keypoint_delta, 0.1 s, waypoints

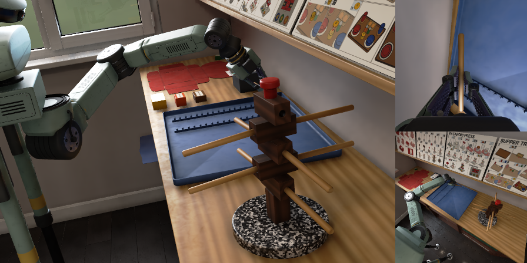R 159 437 1287, 54 82 17, -77 57 -29, 11. Base. Camera 564, -5 39 92, 99 13 0

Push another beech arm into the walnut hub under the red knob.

R492472435492504509509493515 B500500500
